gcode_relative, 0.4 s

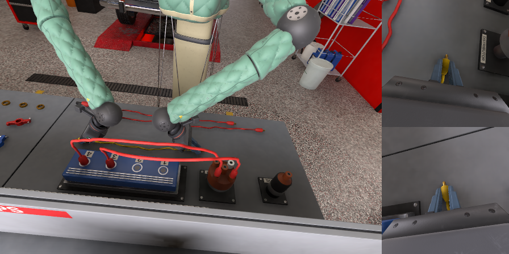R 854 -183 18, 16 -65 -74, -97 -25 0, 16. L 740 276 18, -16 65 -74, 97 24 0, 16. Base. Camera 1222 322 642, -68 -13 -72, -28 96 10

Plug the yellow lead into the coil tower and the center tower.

T1 G91 G1 X-8.1 Y25.5 Z42.2 A2.5 B-1.3 C-2.2 S0.0
T2 G91 G1 X-2.8 Y13.6 Z43.4 A-1.7 B-2.3 C1.7 S0.4
